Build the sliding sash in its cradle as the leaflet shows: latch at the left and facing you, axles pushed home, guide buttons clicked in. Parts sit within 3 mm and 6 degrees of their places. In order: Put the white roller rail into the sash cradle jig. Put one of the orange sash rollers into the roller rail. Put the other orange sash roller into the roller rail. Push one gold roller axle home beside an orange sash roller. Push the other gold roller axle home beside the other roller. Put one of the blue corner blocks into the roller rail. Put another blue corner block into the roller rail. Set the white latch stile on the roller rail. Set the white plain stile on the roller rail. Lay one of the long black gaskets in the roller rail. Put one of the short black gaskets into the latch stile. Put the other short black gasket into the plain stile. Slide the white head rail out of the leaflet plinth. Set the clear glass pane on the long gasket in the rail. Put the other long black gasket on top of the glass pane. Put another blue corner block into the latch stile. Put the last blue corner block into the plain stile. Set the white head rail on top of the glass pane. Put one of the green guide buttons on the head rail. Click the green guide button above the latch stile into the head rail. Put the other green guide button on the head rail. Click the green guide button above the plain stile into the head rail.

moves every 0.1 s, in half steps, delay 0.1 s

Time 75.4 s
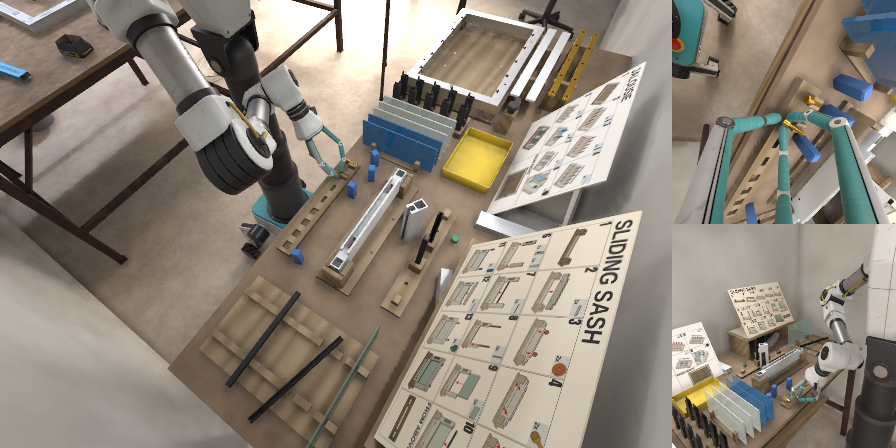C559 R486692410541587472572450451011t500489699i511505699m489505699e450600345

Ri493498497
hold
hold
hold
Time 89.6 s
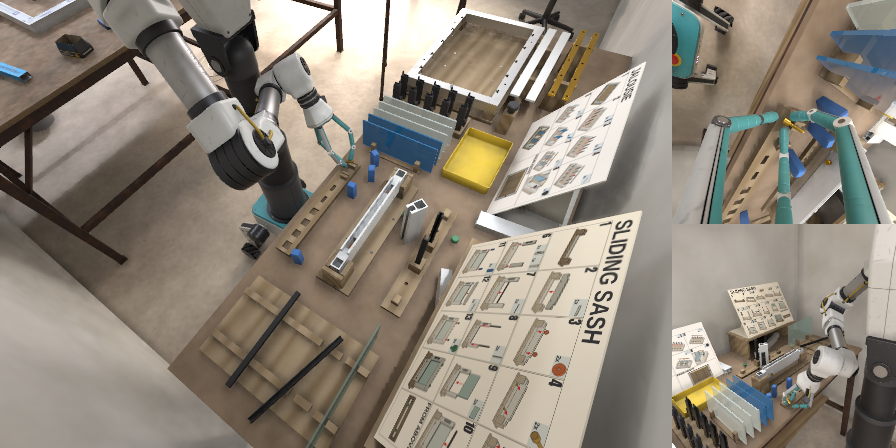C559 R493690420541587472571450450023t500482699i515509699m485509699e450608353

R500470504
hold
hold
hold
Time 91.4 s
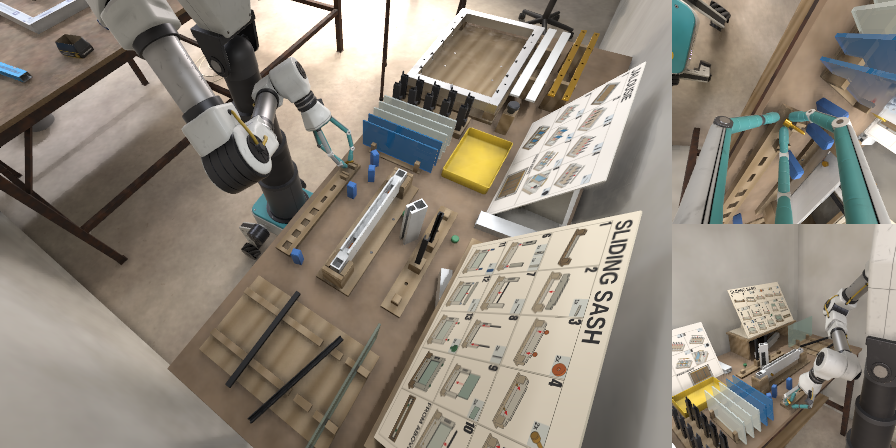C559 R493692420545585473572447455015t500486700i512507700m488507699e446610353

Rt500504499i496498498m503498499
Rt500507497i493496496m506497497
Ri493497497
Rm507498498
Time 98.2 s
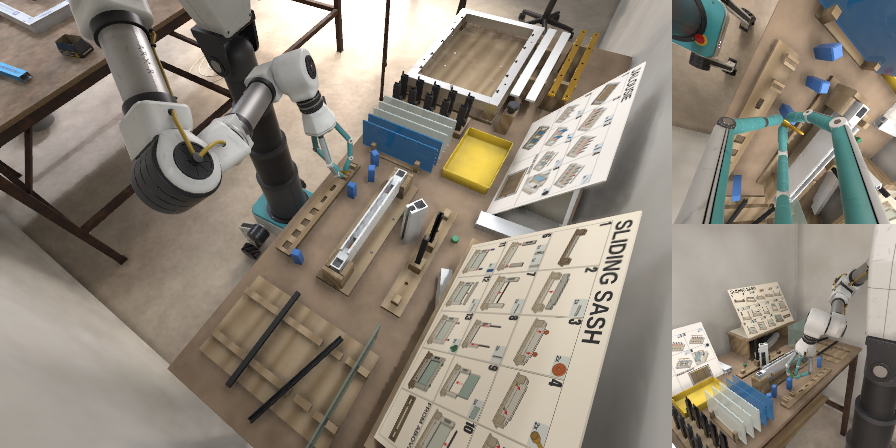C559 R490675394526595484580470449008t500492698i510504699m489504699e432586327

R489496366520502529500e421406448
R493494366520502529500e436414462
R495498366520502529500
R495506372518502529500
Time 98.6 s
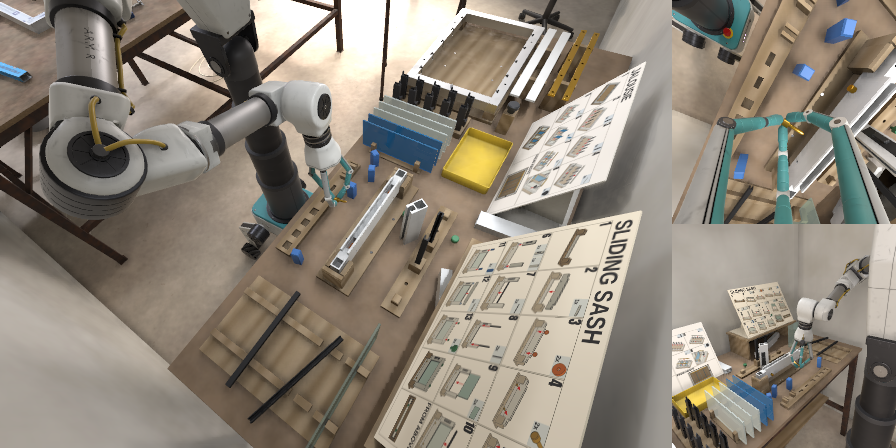C559 R486675368506600496583493445008t500492698i510504699m489504699e416567316

R494522384518502527500
R495540418511502519500
R497552454507502512500
R497542486
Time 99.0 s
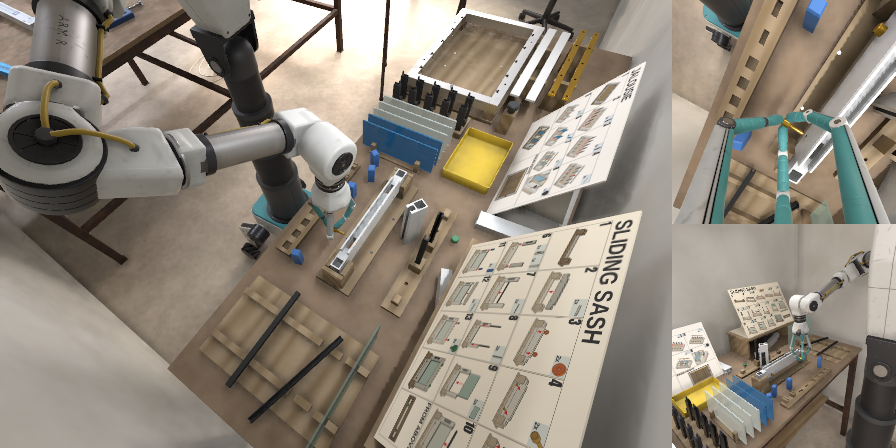C559 R485678351493600505583509444008t500492698i510504699m489504699e415564315

R498522498
hold
hold
hold
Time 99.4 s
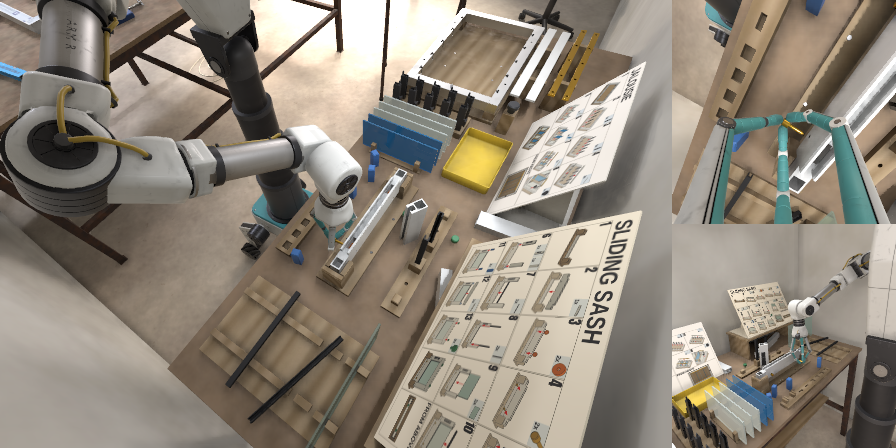C559 R484684349491599507582511444008t500492698i510504699m489504699e417566316

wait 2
R506498502
R510498499500502500500
R512498497
R510498495
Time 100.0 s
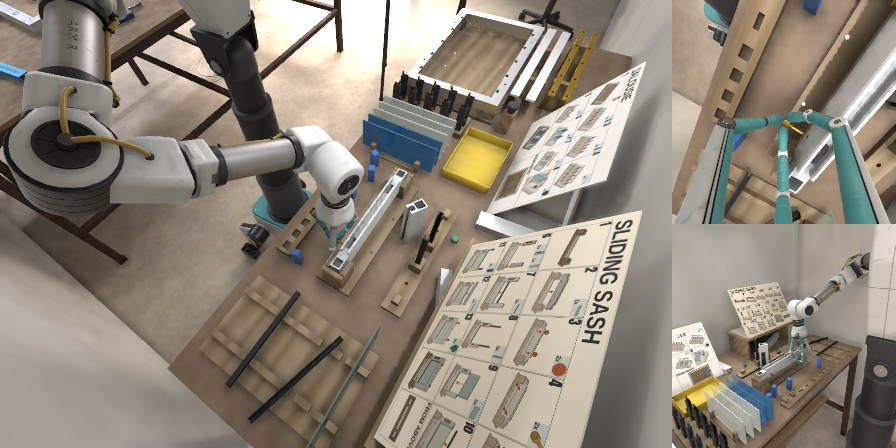C559 R485684349491599507582511444008t500492698i510504699m489504699e418566316

R508496498
R506496498
R506496498
R504496500
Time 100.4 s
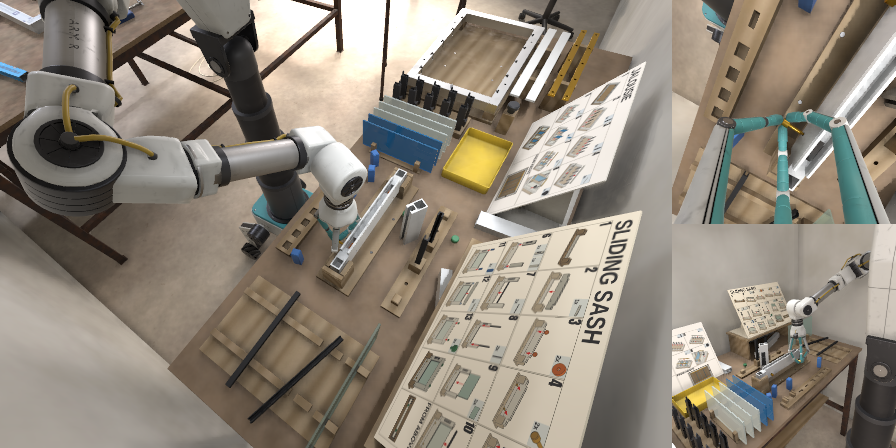C559 R487684348491599507582511444008t500492698i510504699m489504699e418566316

R502494500i493499498e500492498
R502492500
hold
R502496502500500498500i493500498
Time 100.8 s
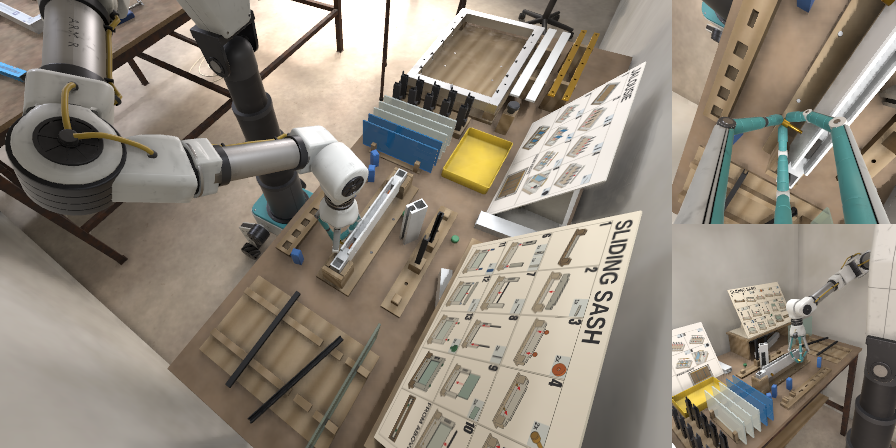C559 R487683347491599506582511444008t500492698i511504699m489504699e419565316

R502498502493500490500
R500498502487502483500
R498498502483502477500
R498498504483500475500
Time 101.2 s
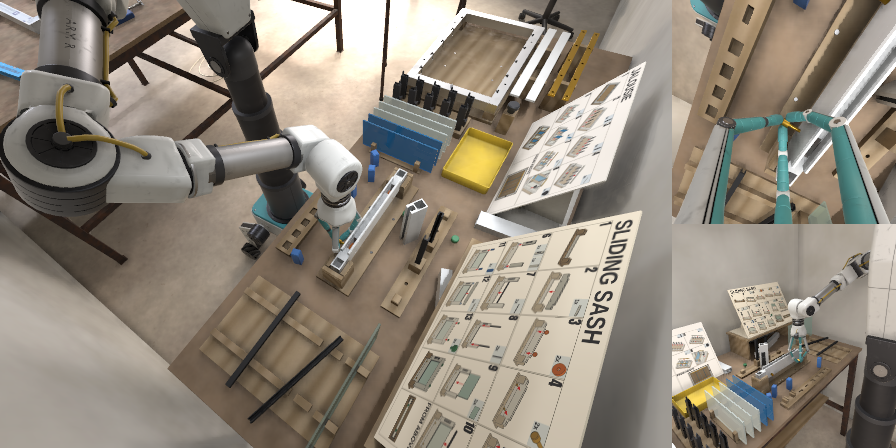C559 R488683347499600501582501443008t500492698i510504699m489504699e415566315

R498498504489500481500
hold
hold
hold
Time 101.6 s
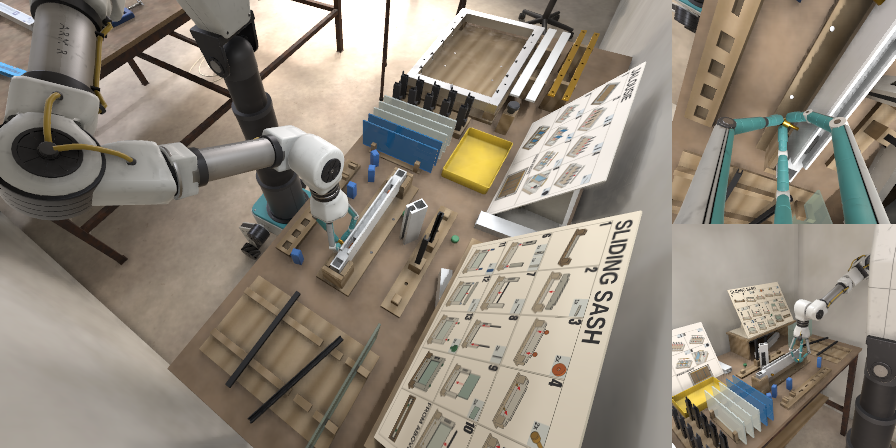C559 R488683347507600496582492443008t500492698i510504699m489504699e411567315

hold
R498498502493500490500
R498498504487500483500
R496500504483500475500
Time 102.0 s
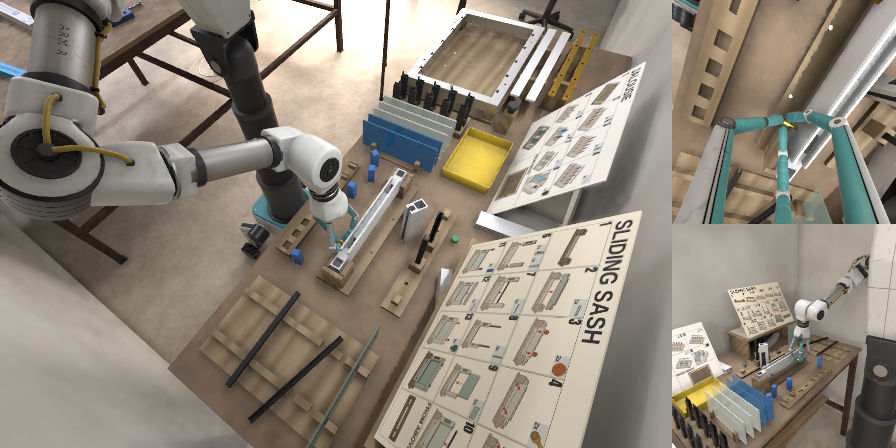C559 R489684346510599494581488443008t500492698i510504699m489504699e410568315

R496500506480500473500
R496502504480500473500m507500498
R496502504482500473500i492499498e462518506
R498502504482500473500
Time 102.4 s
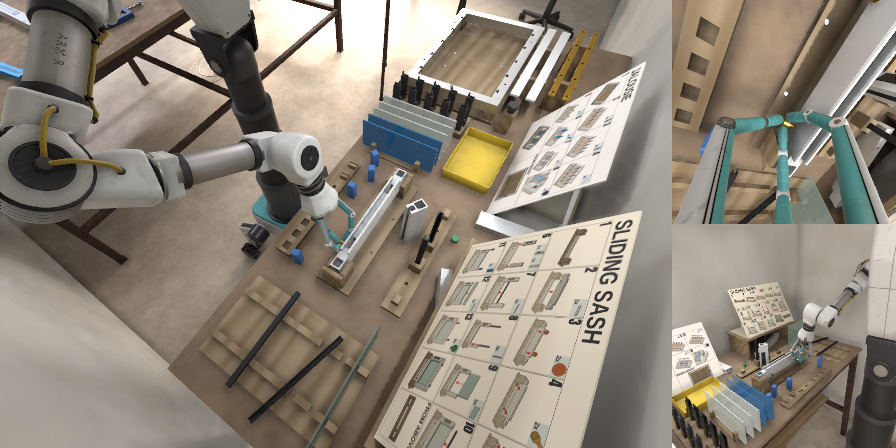C559 R489684346527595482578468446008t500492698i510504699m489504699e402572316

R498500504482500473500
R500500504487500481500
R504498500
R506498498
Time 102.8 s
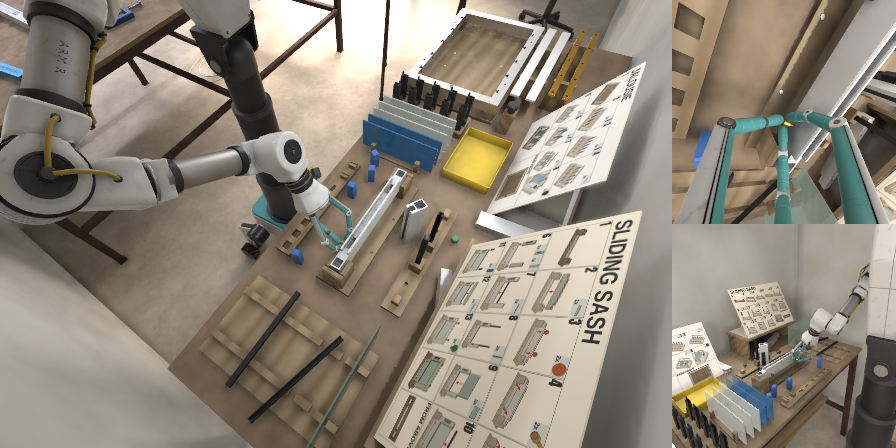C559 R490684346537589475573455449008t500492698i510504699m489504699e399575317

R508498498
hold
hold
hold
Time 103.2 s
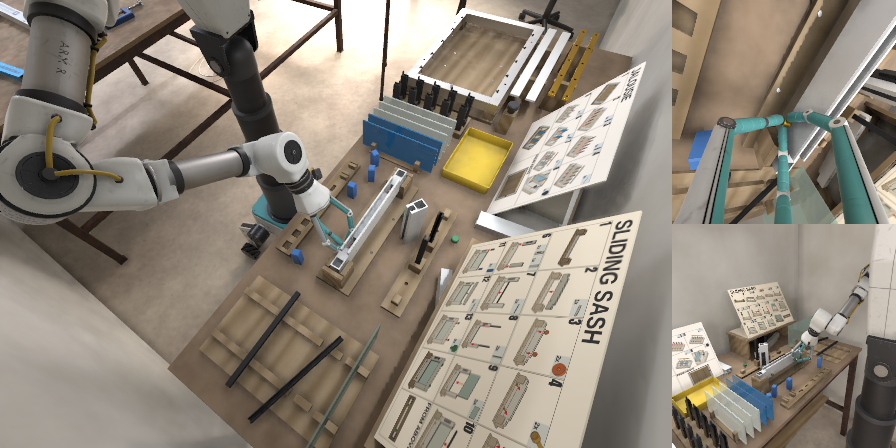C559 R491684345538589475573454449008t500492698i510504699m489504699e399576318

Rm507499498
Ri492500497
Ri494500498m505499499
Ri498500500m502500500
Rt500499500i501500500m499500500
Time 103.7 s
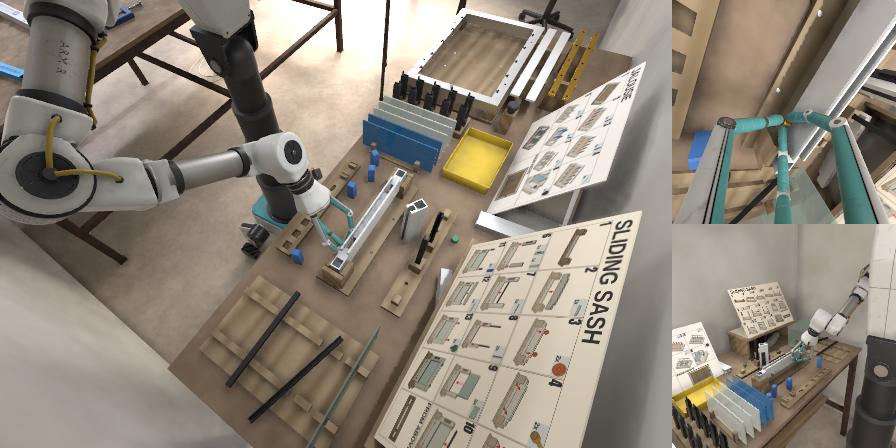C559 R491684345538589475573454449008t500492698i510504699m489504699e399576318

Rt500498500i501501500m499501500
Rt500497500i502501500m498501500
Rt500497500i502502500m498502500
Rt500497500i503503500m497502500
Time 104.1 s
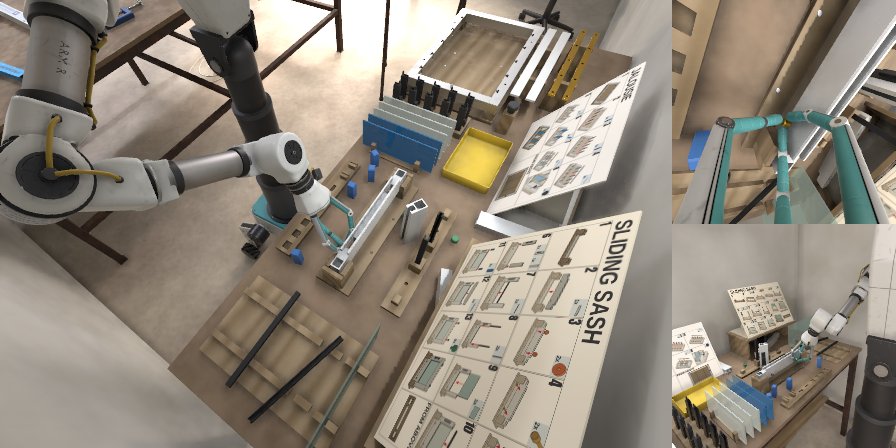C559 R491684345538589475573454449012t500490698i512504699m487505699e399576318

Ri504503500m497503500
R498496504i504503501
R488496509500498500500i503503501
R479496515498498500500i502503501
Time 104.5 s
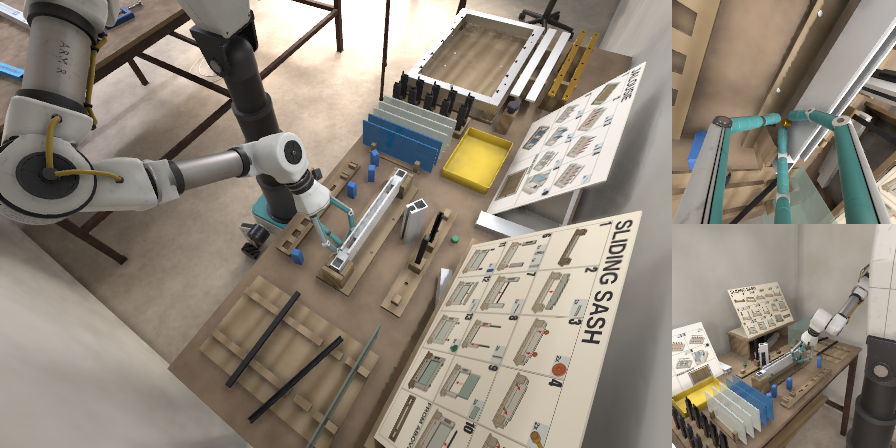C559 R491684345538589475573454449017t500487698i514506699m485506699e399576318

R477498519t500499500
R485498521t500497501i500501500m501500500
R499498522500498500500t500497501i499500500
R509498524t500497501i499500500
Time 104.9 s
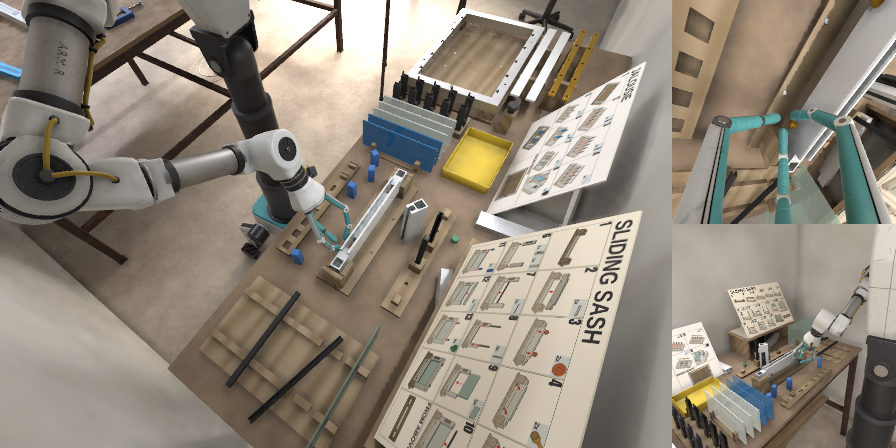C559 R488684347538589474573454450020t500486698i516508699m484508699e397576318

R515498515t500498501m500501501
R514498505
R512496497
R510496497
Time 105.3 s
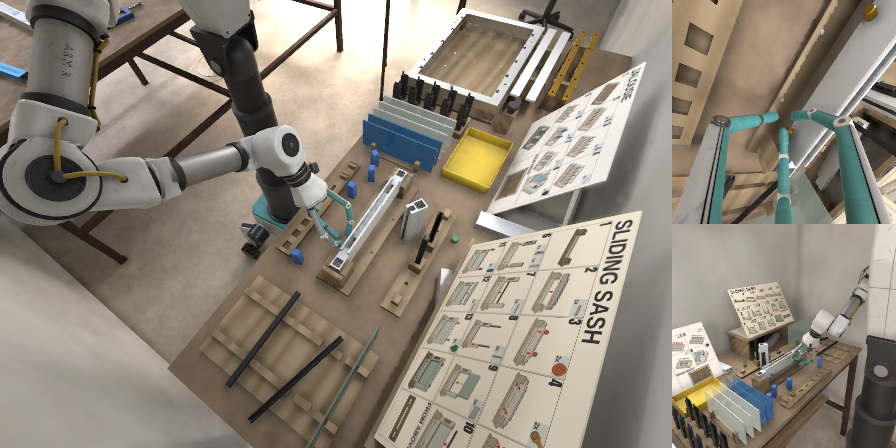C559 R490684350538589475574454450022t500483699i515508699m484508700e400577318

hold
hold
R496498504m501504500
R490496507m501505500
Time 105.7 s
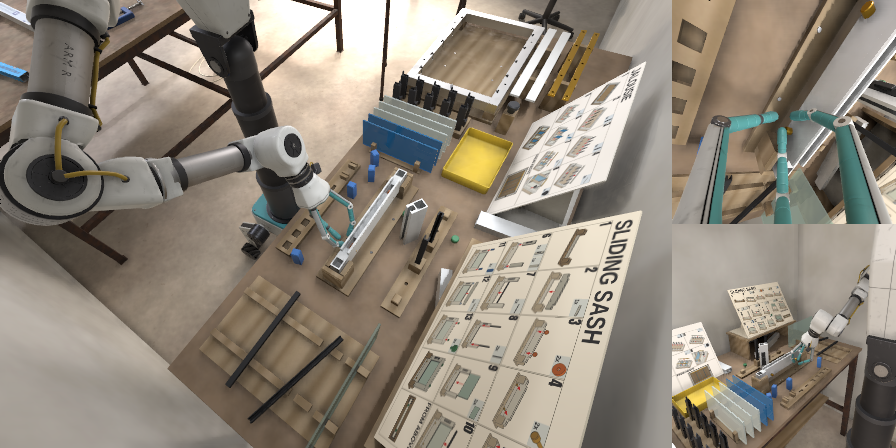C559 R491684349538589475574454450021t500483700i515508699m484505699e400577318

R476486501m501506501e478482495
R468478494
R471478492m499500500
Rm500498500
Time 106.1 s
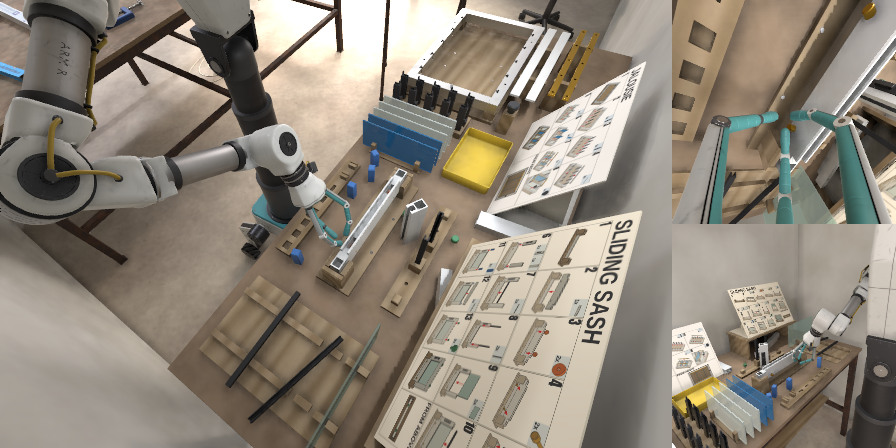C559 R488682349538589475574454450022t500483700i515508699m485511700e398575318

hold
R500498502m500499500
hold
hold
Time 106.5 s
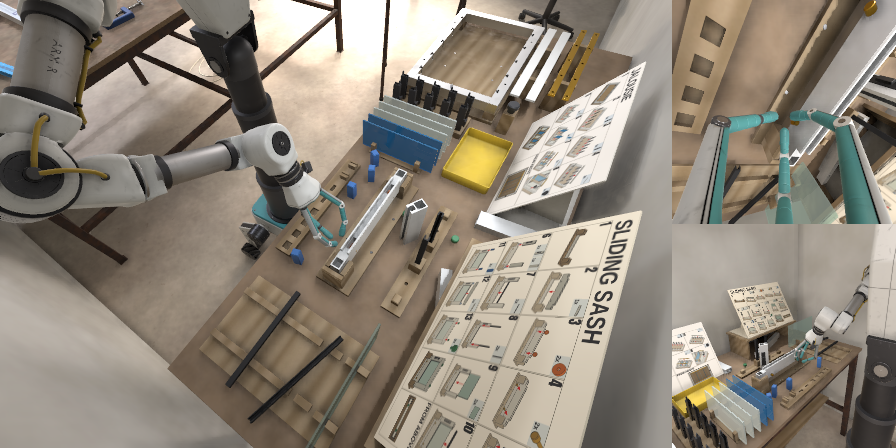C559 R486681348538589475574454450022t500483700i515508699m485509700e395574317

R498482502500504502500t500494500i505503500m495502500
R494466500502512504500t500493500i506504500m494503500
R484456495506530508500
R471456490511548513500
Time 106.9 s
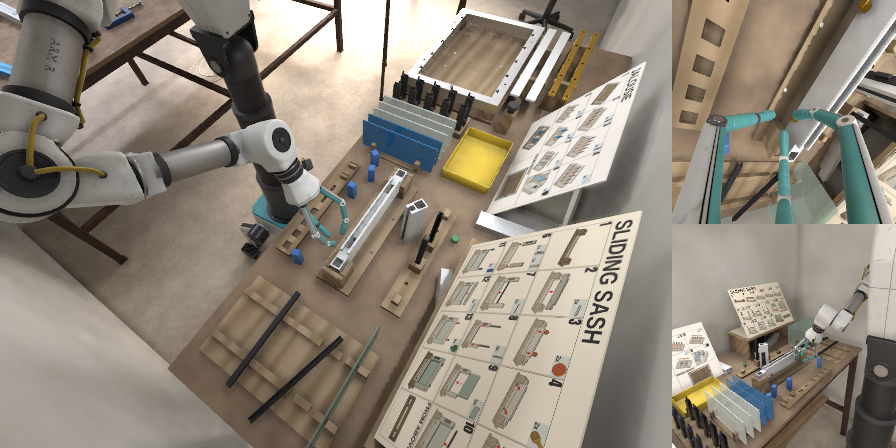C559 R485678348536590474572456447033t500477700i520511699m481511700e395573317

R465466486515560517500
R461474486517564517500e504480494
R461482484521566515500e498478494
R461484482521566513500e486474493
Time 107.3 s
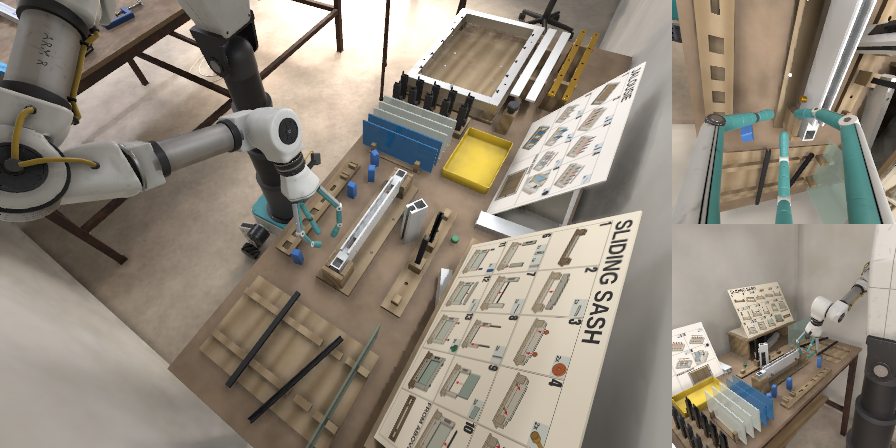C559 R477672345517595474549469419035t500476700i521512699m479512700e396570316

R459486482523566511500e478474495
R459484480523566509500
R457484480524566507500
R457486480526566505500
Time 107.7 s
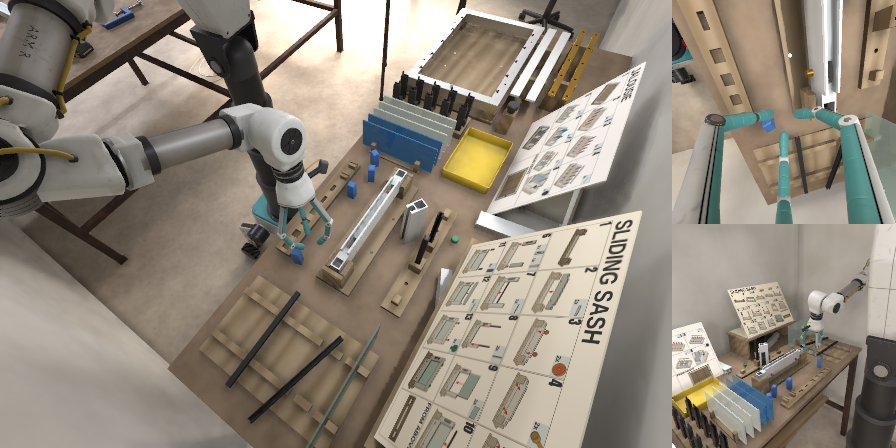C559 R470671342504598482519482404035t500476700i521512699m479512700e393567315

R455494480526566501500
R457504480524564499500
R465520486518550499500
R477528491510532499500
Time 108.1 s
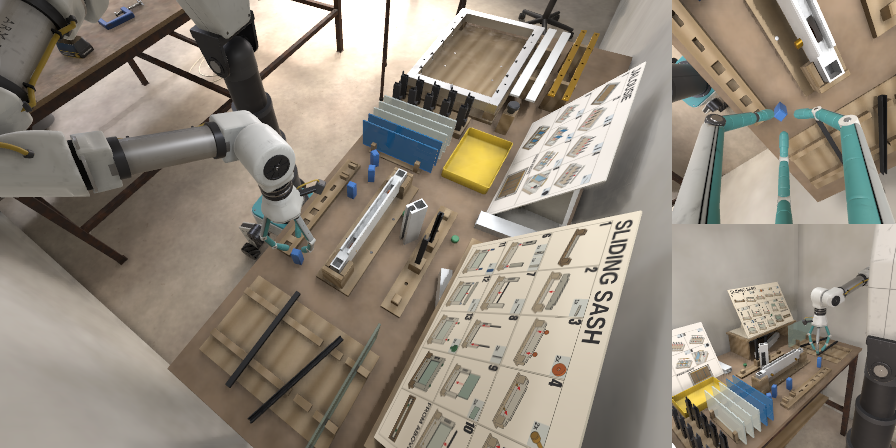C559 R462671339499600497481497402035t500476700i521512699m479512700e384562316

R490524499
hold
hold
hold
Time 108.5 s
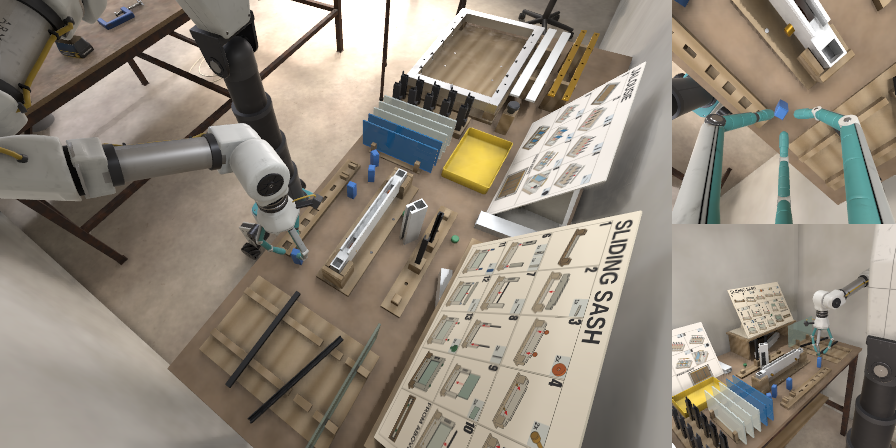C559 R460675338499600500471500404035t500476700i521512699m479512700e382562316

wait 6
R502496502
hold
hold
hold
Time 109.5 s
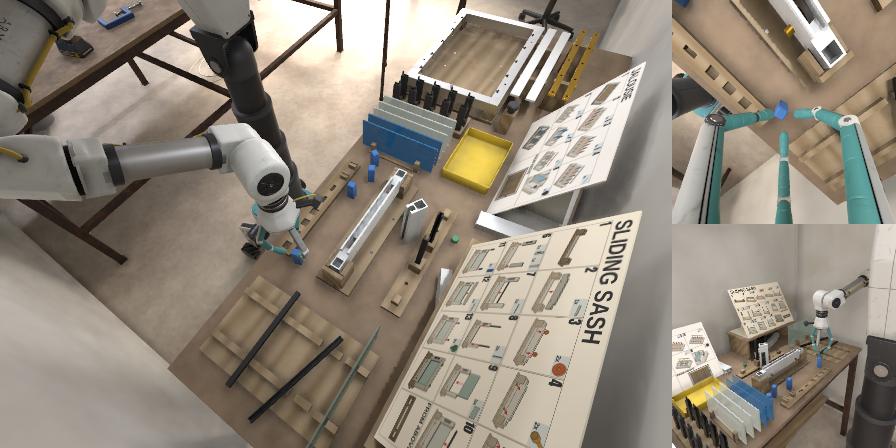C559 R461675338499600500471500404035t500476700i521512699m479512700e382562316

R498516506502500498500
R498534508
R498546506
R500546504
R498532504
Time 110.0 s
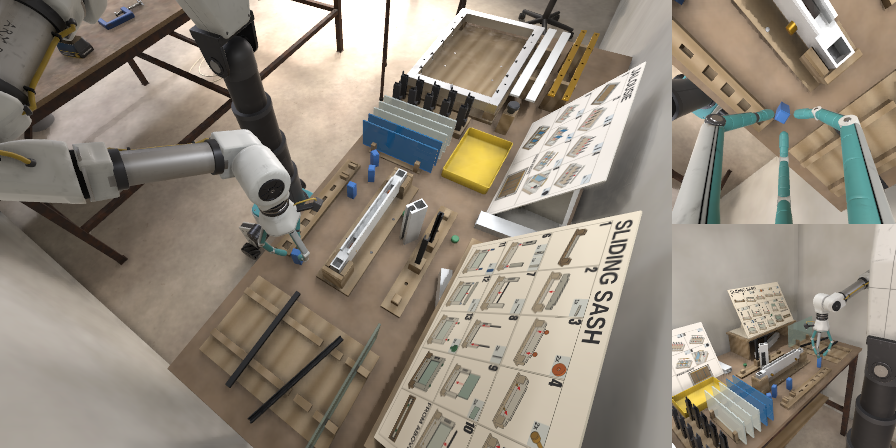C559 R461679339500600501471501404035t500476700i521512699m479512700e383564317

hold
hold
R500498502
hold
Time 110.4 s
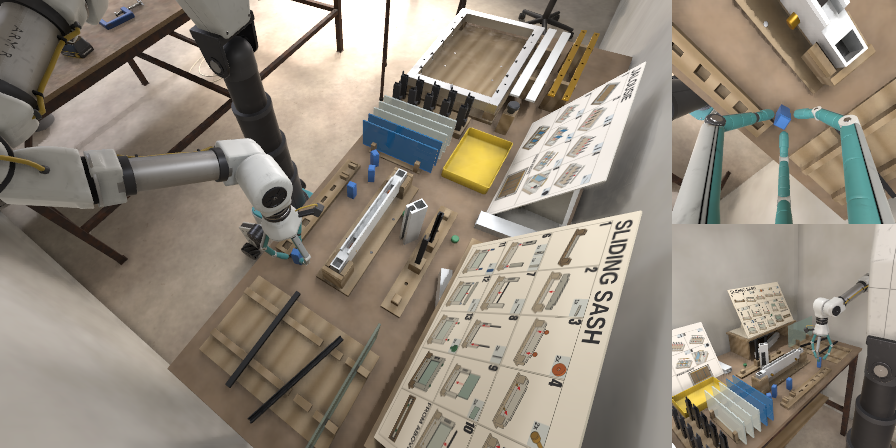C559 R461684339500600501471501404035t500476700i521512699m479512700e384566317

Rt500503500i498499500m503498500
Rt500505500i496498500m505497500
R500496502t500505500
Rt500505500i496498500m505497500
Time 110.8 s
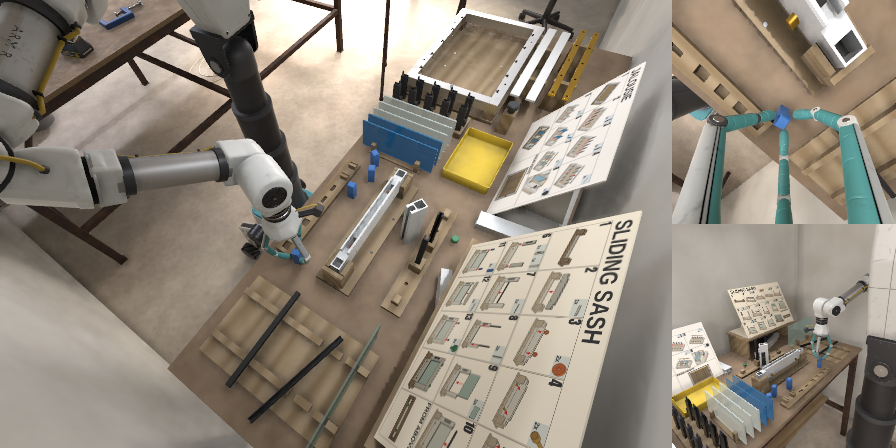C559 R461684339500600501471501404028t500480700i519511699m483510700e384566317

Rt500505500i496497500
R500498502i496497500
Rt500503499i496498499m505497498
R500498502t500507497i491495496m511493495
